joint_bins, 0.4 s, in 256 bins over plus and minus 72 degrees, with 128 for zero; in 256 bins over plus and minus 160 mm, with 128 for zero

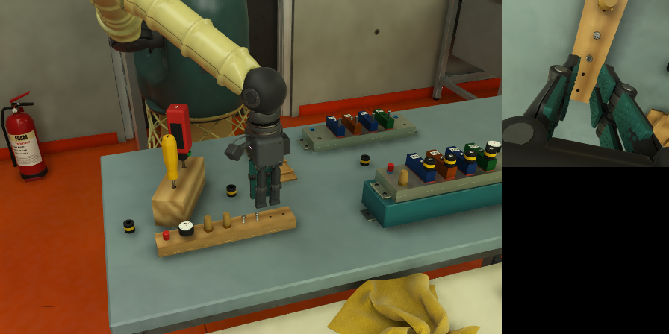R joints 125 11 38 78 138 63 128, 870 -47 89, 0 0 -100, -100 0 0, 24. Torso joints 555. Base. Camera 1681 -320 677, -82 25 -52, 30 95 -2

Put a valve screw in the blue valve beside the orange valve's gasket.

126 128 127 129 127 125 129 55 128 128 128 128
